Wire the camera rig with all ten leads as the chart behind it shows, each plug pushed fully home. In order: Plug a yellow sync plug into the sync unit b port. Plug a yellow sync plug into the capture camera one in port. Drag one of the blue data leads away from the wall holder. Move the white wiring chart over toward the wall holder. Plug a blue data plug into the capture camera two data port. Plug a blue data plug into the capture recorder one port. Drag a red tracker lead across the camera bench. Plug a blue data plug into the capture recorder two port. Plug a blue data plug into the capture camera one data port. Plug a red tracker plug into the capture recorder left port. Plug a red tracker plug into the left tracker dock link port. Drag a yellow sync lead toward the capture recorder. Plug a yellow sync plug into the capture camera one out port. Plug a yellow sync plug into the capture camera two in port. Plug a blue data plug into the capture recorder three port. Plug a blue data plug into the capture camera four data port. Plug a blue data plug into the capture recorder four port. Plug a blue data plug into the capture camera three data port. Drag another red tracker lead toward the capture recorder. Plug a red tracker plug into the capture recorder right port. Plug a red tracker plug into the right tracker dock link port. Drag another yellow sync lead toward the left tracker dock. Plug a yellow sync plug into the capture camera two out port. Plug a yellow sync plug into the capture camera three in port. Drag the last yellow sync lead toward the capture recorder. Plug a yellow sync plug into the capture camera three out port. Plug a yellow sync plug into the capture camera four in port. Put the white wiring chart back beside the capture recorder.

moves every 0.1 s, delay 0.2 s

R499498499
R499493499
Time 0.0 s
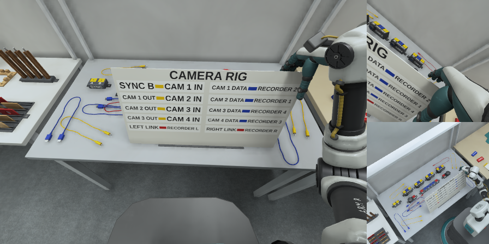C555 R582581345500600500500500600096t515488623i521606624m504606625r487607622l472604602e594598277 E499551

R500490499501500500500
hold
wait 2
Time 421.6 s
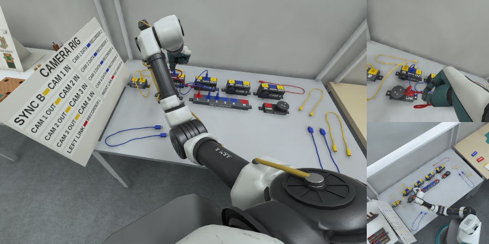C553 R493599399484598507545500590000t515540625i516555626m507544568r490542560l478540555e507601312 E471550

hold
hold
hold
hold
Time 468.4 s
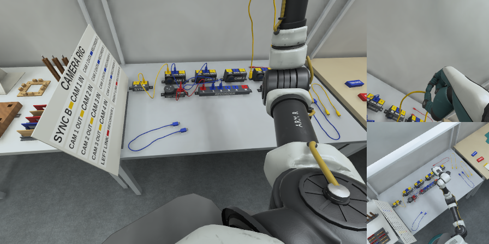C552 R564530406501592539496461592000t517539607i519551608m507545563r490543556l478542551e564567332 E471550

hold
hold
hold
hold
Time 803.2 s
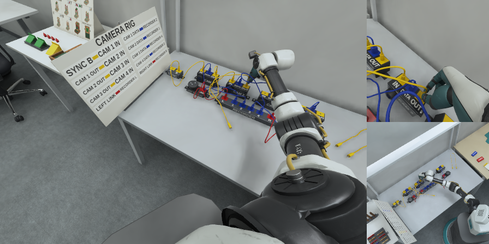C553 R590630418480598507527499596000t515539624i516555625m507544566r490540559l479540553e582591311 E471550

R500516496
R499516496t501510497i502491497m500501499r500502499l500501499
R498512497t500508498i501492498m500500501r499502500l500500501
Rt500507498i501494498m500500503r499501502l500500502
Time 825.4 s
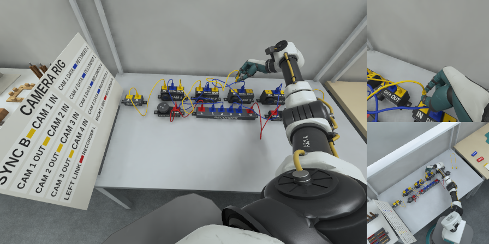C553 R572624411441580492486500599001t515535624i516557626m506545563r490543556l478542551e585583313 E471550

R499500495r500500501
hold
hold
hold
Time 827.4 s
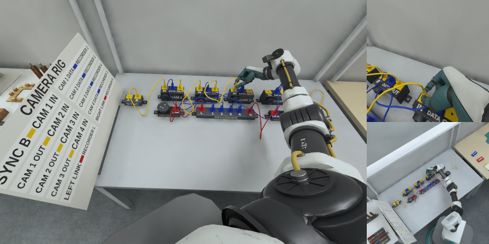C553 R573631410441580490487502599001t516534625i517556626m506545564r490543557l478542552e583585314 E471550

R499501497
R499501497
R499501498t500511497i501489496
Rt500512496i501487495r500500499
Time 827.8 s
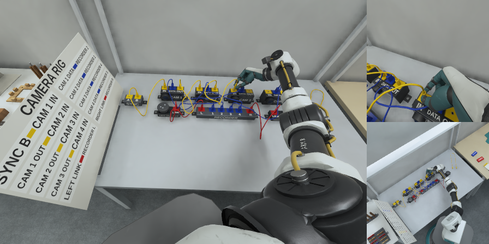C553 R572632410441580490487502599001t516534625i517556626m506545564r490543557l478542552e583585314 E471550

Rt501514496i502486495m500500499
Rt501516495i503485494l500500499
Rt501518494i503483493
Rt501519493i503481492
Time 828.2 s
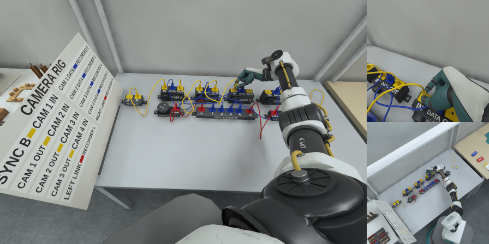C553 R573632410441580490487502599000t516535625i517555626m506545563r490543556l478542551e582585314 E471550

R499501497i503482493
R499504496t501518494
R498505496
R498504497
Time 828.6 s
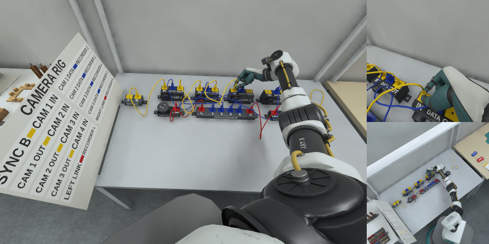C553 R573632410441580490487502599000t516535624i519555626m506545563r490543556l478542551e582585314 E471550

R498503497
hold
hold
R499500498i499482492
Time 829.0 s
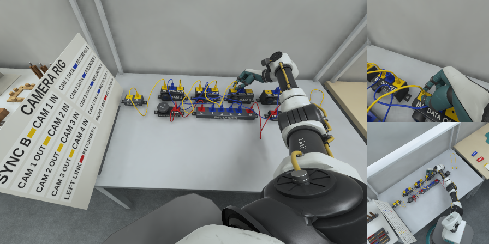C553 R573633410441580491487502599000t515536624i520555626m507545562r490543556l478542551e582585314 E471550

R499498498500500499500t501511496i498488494m500500503r500499502l500499501
R498495497501500492500t501501499i499499498m500499506r500499504l501498505
R496492496503500485500t501494500i499509500m500497508r500498508l501499505
R494488496504500480500t501493500i499510500m500499508r500499505l501498507
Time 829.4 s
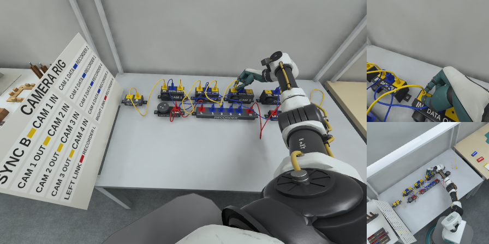C553 R573633410443582491487502599001t514534624i516556625m507544565r490542558l478541552e583586313 E471550

R493486496505500479500t500493500i498509500
R493487497505500479500t500495500i499504500m500501503r500500502
R494489497504500480500t500499500i500501500
R496493498503500487500r500500502
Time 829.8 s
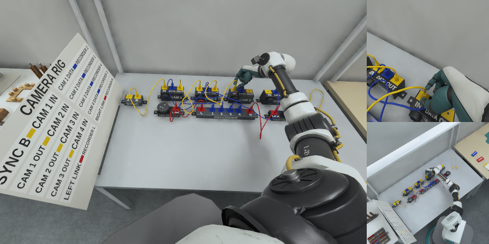C553 R571630409468595496487500599012t515527624i515566625m507543573r490541564l479539559e588589307 E471550

Rt500501500
R500498499r500499501
hold
hold
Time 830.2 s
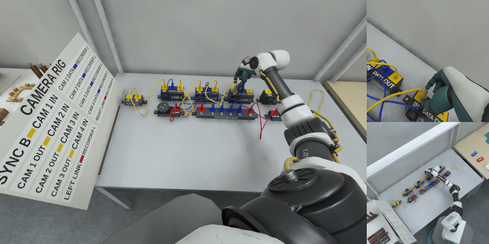C553 R571629409479598498487499599012t515528624i515566625m507543574r490541566l479539559e587591306 E471550

R499499498t500504500i500496500
hold
R500500498t500504500i500495500
R500499498t500503500i501495500
Rt500503500i501495500
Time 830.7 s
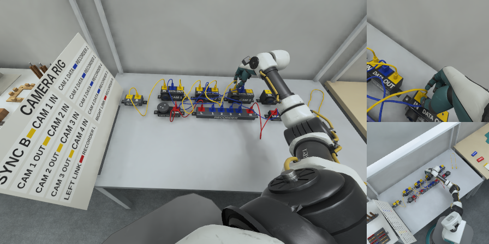C553 R571629409479598498487499599007t515531624i515562625m507543574r490540566l479539559e587591306 E471550

Rt500503500i501495500
R500497498500500499500t500503500i500495500
R500498498t500504500i500495500
R499500498
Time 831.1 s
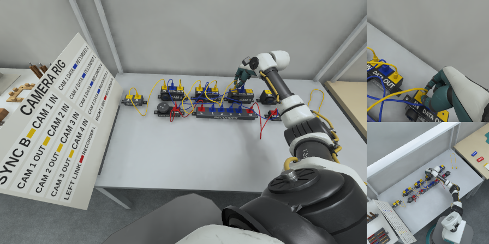C553 R571629409479598498487499599000t515535624i516556626m507543574r490540566l479539559e587591306 E471550

R499502499t500501500
R499504499t500508498i501490497m500500499r500500499l500501499
R500506498t501514495i503485494m500500497r500500497l501500497
R500506498t501516495i503484494l501500497
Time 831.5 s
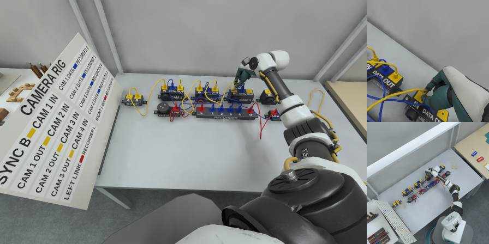C553 R571629410480598498487499599000t515536625i516554626m507543574r490540566l479539559e587591306 E471550

Rm500500497r500500497l501500497
Rm500500497r500500497l501500497
Rm500500497r500500497
Rm500500497r500500497l500500498
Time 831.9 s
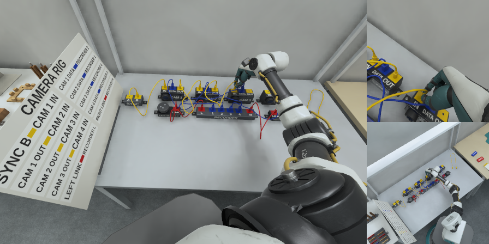C553 R572630410480598499487499599000t515536625i518553626m507544570r490540562l479539556e587591306 E471550

R499506498t502517494i502483493m500500497r500500497l500501498
R499508497
R499511497m500500497r499501498l500501499
R499514497
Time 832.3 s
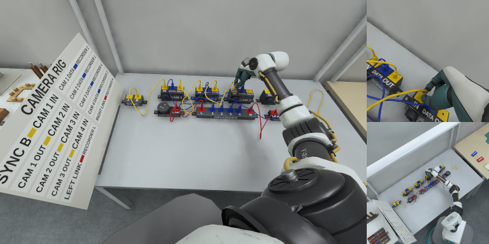C553 R572630410480598499487499599000t515536625i517553626m507544567r491540559l479539553e587591307 E471550

R500514497
Rm500501499r500501499l500501499
R500512496498500500500
hold
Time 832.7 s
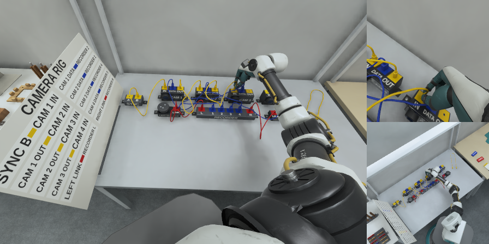C553 R572631411479598499487498599000t515537624i517553626m507544564r490540557l479540552e586592307 E471550

Rm500501499r500502499
R500510496r500501500
R499504497t501510496i502489495m500499502r500500501l500500501
R499498498t501499499i500502499m500498507r500498506l500499503
R499497498t500491500i499511499m500499507l500499505
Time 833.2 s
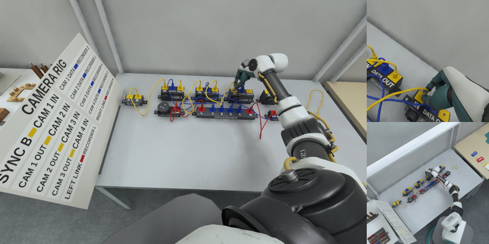C553 R572631411479598499487498599000t515537624i517553626m507545563r490542556l478541551e586592307 E471550

Rt500490501i498512500m500499505l500499504
Ri498511500m500500502r500500502
Rt500497500i499504500m500500502r500500502l500500502
Rm500500502r500500502
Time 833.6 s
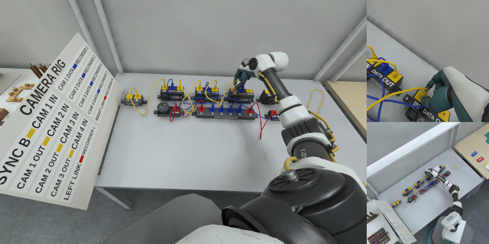C553 R571631409479598497487500599010t515529624i515564625m507543570r490540562l478540556e586592306 E471550

Rm499500502r500500502l500500502
Rm499500502r500500502
R499498500m500500502l501499502
Rl501499501
Ri500499500
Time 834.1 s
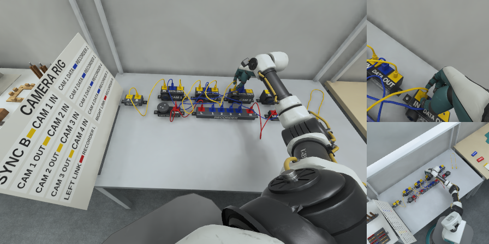C553 R571631410479598497487500599012t515528624i515567625m506543573r490540565l478540559e586592306 E471550

hold
hold
R503487500t500501500i500499500
R506474502t500506499i501494499m500501499r500500499l500500499
R509457506t500501500i500498500m500501500r499500500l501500500
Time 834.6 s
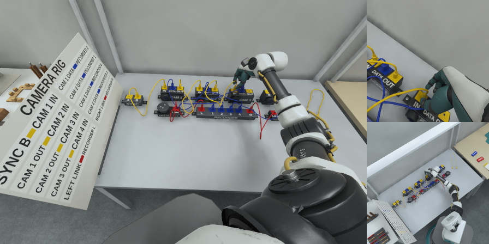C553 R571631410479598497487500599012t515528624i515566625m507543574r490540566l479539560e586591307 E471550

R510449508t501506498i501493498m500500499r500500499l500500499
R516448514498505499500t500499500i499500500m500500501r500500501l500500501
R521457518496512498500t500505499i500495499m500500499r500500499l500500499
R522478522494517497500t500509498i501491498m500500497r500500497l501500497
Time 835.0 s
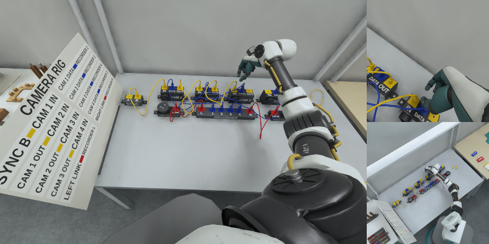C553 R575615413480598498487500599004t516533623i516560624m507544573r490540565l479539559e584584313 E471550

R520496522494517496500t500499501i500501501m499500501r500500501l500500501
R514506517495514497500t500499500i500501500m500500501r500500501l500500501
R509505510497509497500t500494502i499506502m500500502r500500502l500500502
R504502503499505498500m500500501
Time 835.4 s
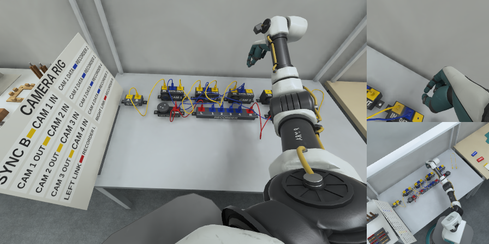C553 R583607420481598495505506600000t516538622i516555624m506543572r490540564l479539558e573579323 E471550

hold
hold
R499498498
hold
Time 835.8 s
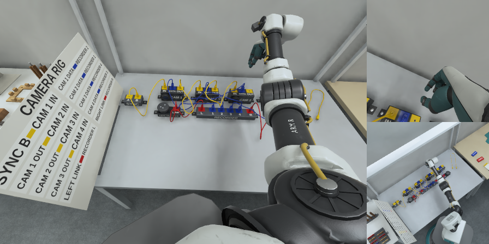C553 R585609423483598493514509599006t515532624i516561626m506544574r490540566l479539560e567574327 E471550

hold
hold
B498498501
B496496502
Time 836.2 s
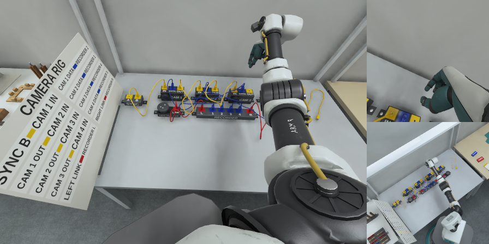C553 R585609424483598493514509599006t515532624i516561626m506544574r490540566l479539560e567574327 E471550

R500498497500500500500 B493493504
B491491505
B489489507
B488487508
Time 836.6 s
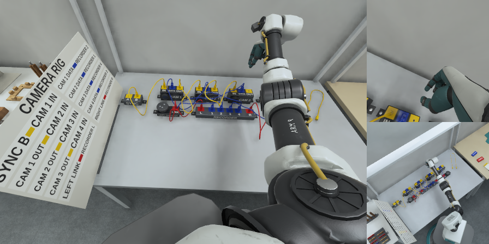C553 R586609424483598493514509599006t515532624i516561626m506544574r490540566l479539560e567574327 E471550

B486485509
B483483510
B481481512
B479478513
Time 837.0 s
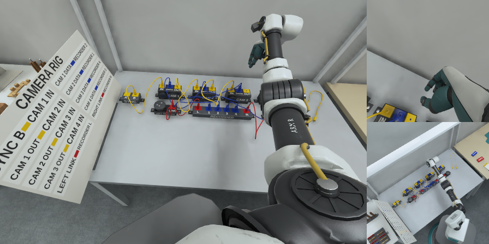C553 R586609423483598493514509599006t515532624i516561626m506544574r490540566l479539560e567574327 E471550

B478477513
B476475514
B475473516
B473471517
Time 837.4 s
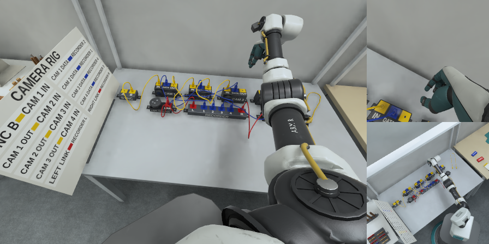C553 R586609424483598493514509599006t515532624i516561626m506544574r490540566l479539560e567574327 E471550

B471471518
B470470518
B469468519
B469466519
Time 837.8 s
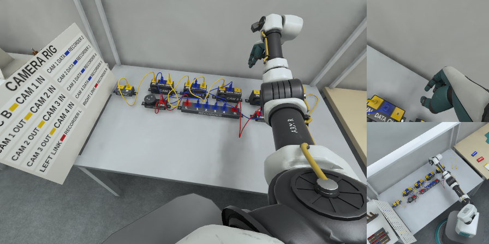C553 R585609424483598493514509599006t515532624i516561626m506544574r490540566l479539560e567574327 E471550

B468465520
B466465521
B465464522
B465463522
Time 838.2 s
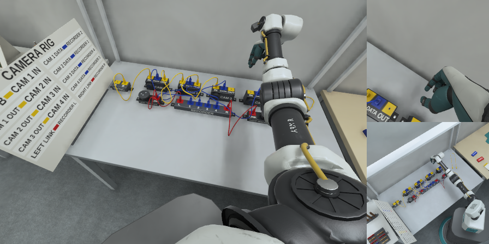C553 R585610424483598493514509599006t515532624i516561626m506544574r490540566l479539560e567574327 E471550

B465463522
B465463522
R499498498 B465463522
B464461522
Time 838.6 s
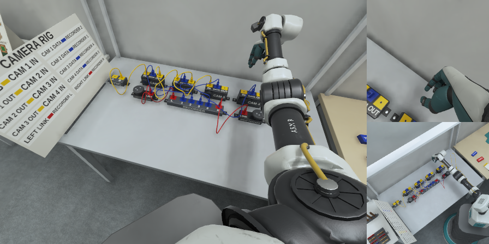C553 R585609424483598493514509599006t515532624i516561626m506544574r490540566l479539560e566574328 E471550

B464462522
B463462522
B464463522
B465464522
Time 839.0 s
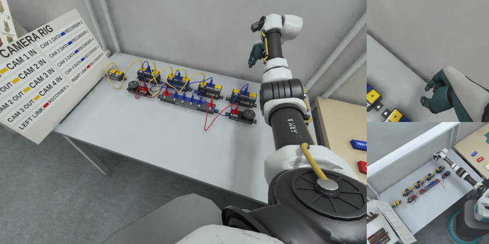C553 R585609424483598493514509599006t515532624i516561626m506544574r490540566l479539560e566574327 E471550

B466464522
B466464521
B468465520
B469467519
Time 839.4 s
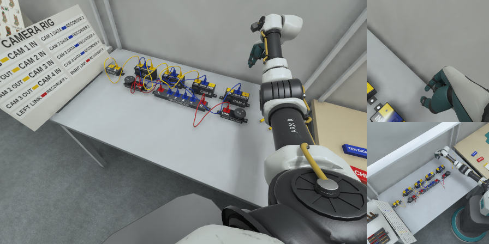C553 R585609424483598493514509599006t515532624i516561626m506544574r490540566l479539560e566574328 E471550

B470468519
B470469518
B472470518
B473472517
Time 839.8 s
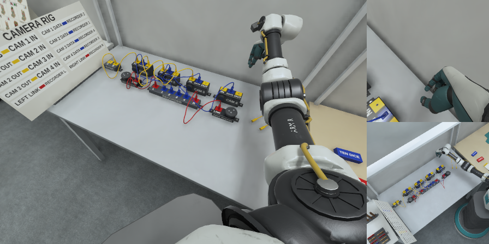C553 R585609424483598493514509599006t515532624i516561626m506544574r490540566l479539560e566574327 E471550

B475474516
B476476514
B478477513
B479479513
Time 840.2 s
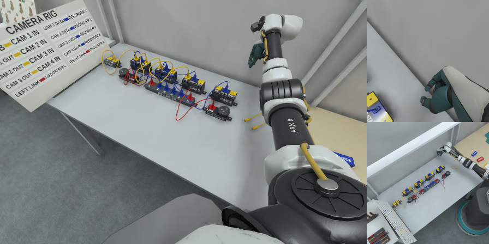C553 R585609424483598493514509599006t515532624i516561626m506544574r490540566l479539560e565574328 E471550

B481481512
B483483510
B486485509
B488487508
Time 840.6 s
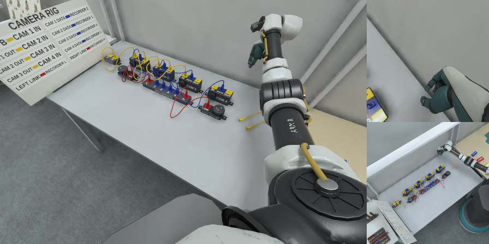C553 R585609424483598493514509599006t515532624i516561626m506544574r490540566l479539560e565574328 E471550

B489489507
B491491505
B494494503
B497496502
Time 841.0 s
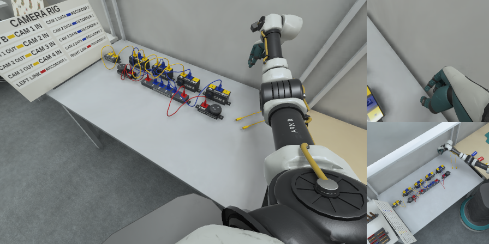C553 R585609424483598493514509599006t515532624i516561626m506544574r490540566l479539560e566574327 E471550

hold
hold
hold
hold
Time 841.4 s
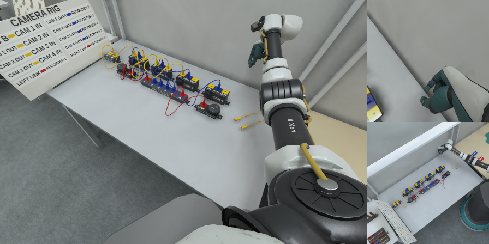C553 R585609424483598493514509599006t515532624i516561626m506544574r490540566l479539560e566574327 E471550

hold
hold
hold
hold
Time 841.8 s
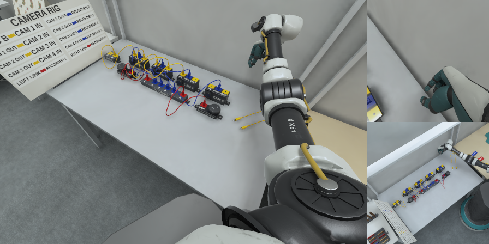C553 R585609424483598493514509599006t515532624i516561626m506544574r490540566l479539560e566574327 E471550

Ri500501500
Rt499496501i499506501
Rt499484502i498520502
Rt500469502i499531501
Rt500466499i499529499
Rt501476497i501521497
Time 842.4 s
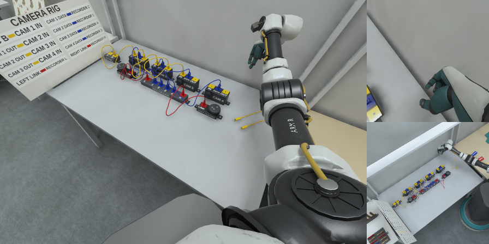C553 R585609424483598493514509599033t515515627i514581628m506544574r490540566l479539560e566574327 E471550

Rt500485496i501513496
hold
Rt500496499
hold
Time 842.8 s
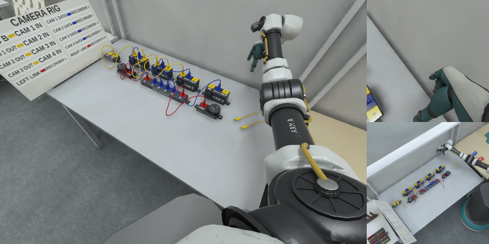C553 R585609424483598493514509599069t515489623i515601625m506544574r490540566l479539560e566574327 E471550

hold
R508504491500504499500t500505501i500497500
R517511485500509497500t500513501i500489500
R529520476500515496500t500514501
R536525470500519495500t500510500i500494498
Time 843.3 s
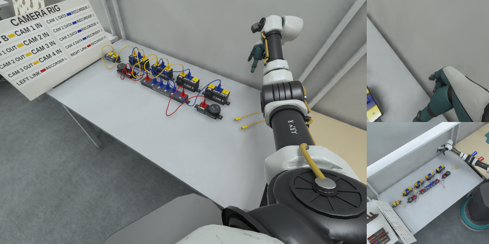C553 R587611422484598493517509598066t515490624i515597626m506544574r490540566l479539560e567575327 E471550

R542530465499522494500t500506497i500491487
R546533463499525493500t500509491i501489482
R548535462500526493500t500512483i501491485
R549536462500526493500t501509486i502491494
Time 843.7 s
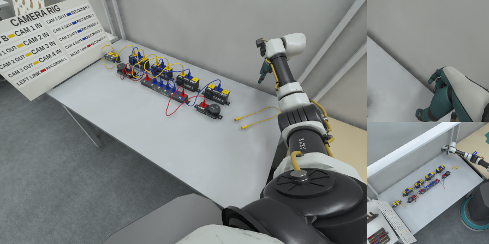C553 R604623410491600497546507588040t515507621i515580614m506544574r490540566l479539560e586587310 E471550

R548535463499525493500t501510491i501490499
R544532466499523494500t501510497i501488500
R535525472499519495500t501510499i500495500
R526519478500515496500t501508500i501495500
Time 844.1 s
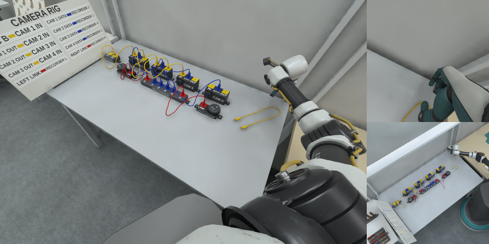C553 R622637397499600498573503569020t517521607i517568608m506544574r490540566l479539560e596587299 E471550

R514510487500509497500t501506500
R505504493t500502500i500499500
Rt499498498i500496498m500500499r500500499l500500499
Rt500502500i500499500m499500500r500501500l501500500
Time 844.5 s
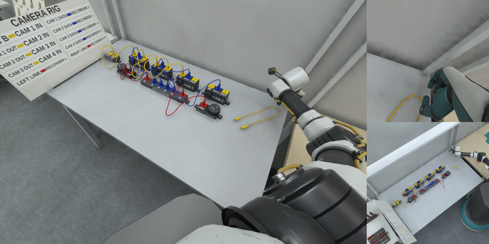C553 R629643391502600497582500558009t518530607i518563608m506544574r490540566l479539560e597588296 E471550

Rt500500499i500498499m500500499
Rt501502500i500500501m500500501r500500501l500500501
R500501498500498500500i500498499m501500500l499500500
R499511498500493500500i500500501m500500501
R499520498500488500500t500501500
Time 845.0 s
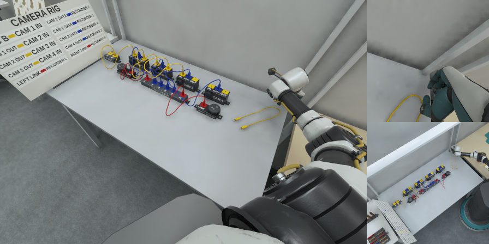C553 R629643391502600497582500558008t517530606i518562607m506543574r490540566l479539560e597588296 E471550

R498525497500485500500i500501500l501500500
R498523498500487500500
R499519498500492500500
R498512499
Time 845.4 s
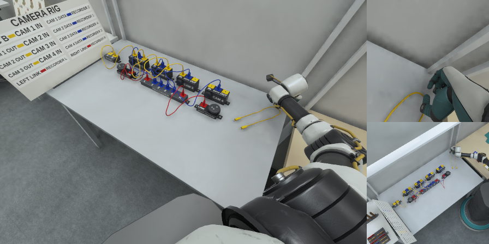C553 R629651391503600497572500570006t518531606i518562608m506543574r490540566l479539560e597591294 E471550

R499504499
hold
hold
Ri500500501
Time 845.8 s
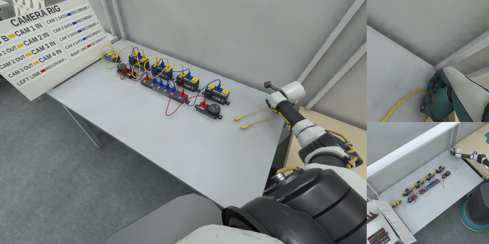C553 R629656391503600497568500573006t518532606i518562607m506543574r490540566l479539560e595593295 E471550

Rt500503501i500497501
Rt499505500i500496500
Ri500495500
Rt500503500i501495500
Ri500495500
